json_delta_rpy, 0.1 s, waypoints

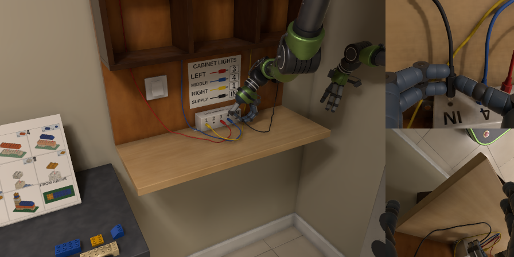R 431 -187 80, 4 35 -94, -83 53 16, 126, tips 0 -75 146, 12 74 147, -12 74 147. L 537 149 25, 2 12 -99, 5 99 12, 5, tips 0 13 127, 12 -9 130, -12 -10 130. Base. Camera -464 768 590, 83 -33 -45, -39 -92 -4

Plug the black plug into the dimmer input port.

{"right": {"position": {"x": -0.3, "y": 0.0, "z": 0.1}, "rotation": {"roll": -0.3, "pitch": 0.0, "yaw": -0.1}}, "left": {"position": {"x": 0.7, "y": 0.4, "z": -2.9}, "rotation": {"roll": 0.0, "pitch": 1.5, "yaw": 0.0}, "grip": 0.00, "thumb": {"thumb_x": 0.0, "thumb_y": -8.6, "thumb_z": -4.8}, "index": {"index_x": 0.0, "index_y": 6.8, "index_z": -3.4}, "middle": {"middle_x": 0.0, "middle_y": 8.1, "middle_z": -4.3}}, "base": {"forward": 0.0, "left": -0.4, "turn_left": 0.0}}
